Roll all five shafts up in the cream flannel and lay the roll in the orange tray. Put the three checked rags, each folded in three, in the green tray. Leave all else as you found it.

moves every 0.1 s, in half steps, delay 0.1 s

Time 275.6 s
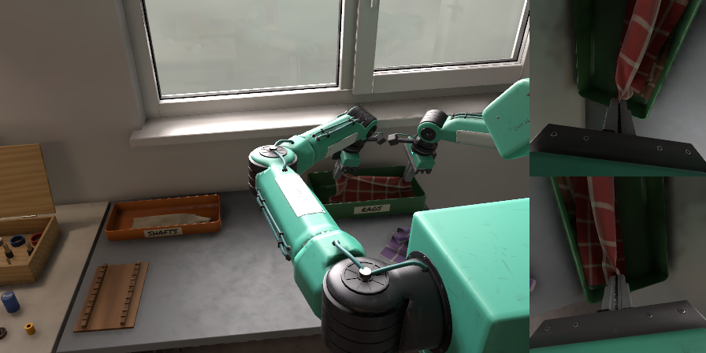C531 R603686541488595530493469595002e681623465 L547680537479593529506531405002e499620449

R495526530 L495524530
R495524530502500501500 L495522528504502501500
R497520524504500501500 L497518522
R497512516 L497512516
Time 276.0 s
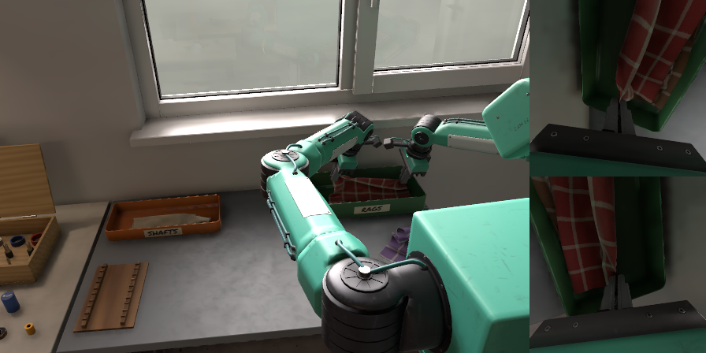C531 R603692549489594532493467594002e675627466 L546686544478593531505532406002e506624450

R498502508 L498504508
hold
hold
hold
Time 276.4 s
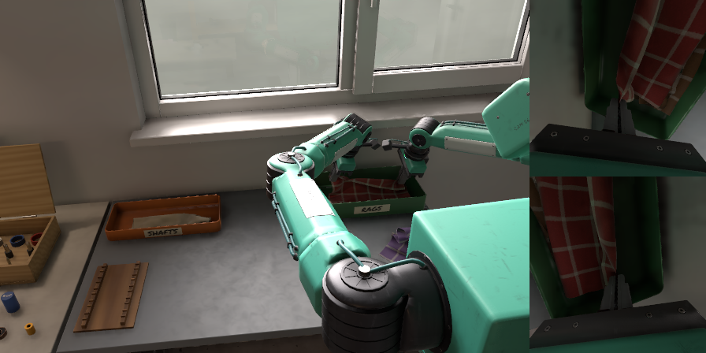C531 R602694551488594533493466594002e673629467 L545688546478592531505533406002e508625450

hold
R499502496501502498500e489498503 L499504497501500496500
R500504494e488498505 L501512498
R499504491501500498500 L499518497501500496500e504510499
R502504488 L499520496501500496500
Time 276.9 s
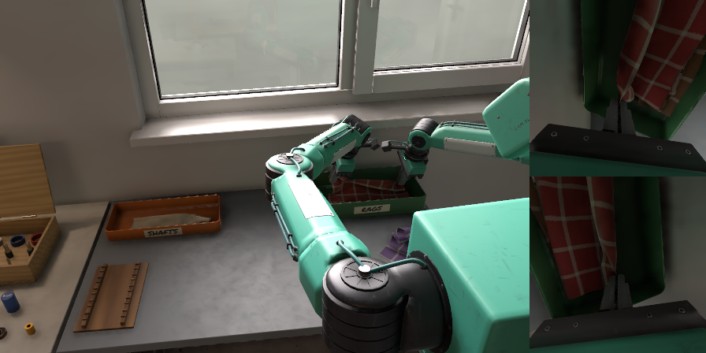C531 R602695551489594533493466594002e673628467 L545689546480593532505533406002e508626450

R503500484494500498500 L500516485497500495500
R501496477489500496500 L502514475492500498500
R500492473484498497500 L501508469488500498500
R503492471482498496500 L503504463486500498500
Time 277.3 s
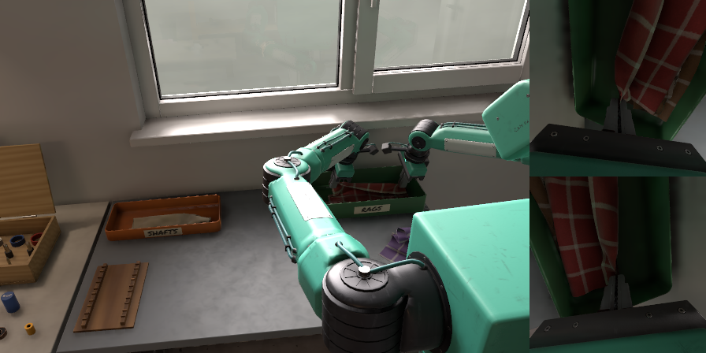C531 R603696548491595529493470595002e673628467 L546693544482594529506531405002e506627450

R502494473482500496500 L503502465486498498500
R502494475482500496500 L502502467488498498500
R502494475484500497500 L502500467488500498500
R503494478486500498500 L502498467488500498500
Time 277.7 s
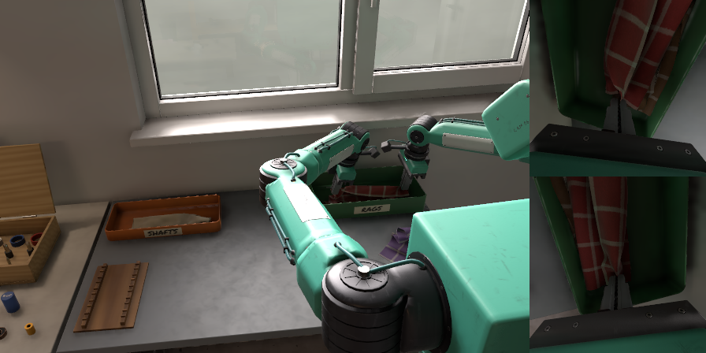C531 R603695542493598516492483598002e672627467 L546694537483597520507521403002e504628449

R502496482488500498500 L504498474490498499500
R502498488490500499500 L502500480492498498500
R501498492 L502498488496500499500
hold
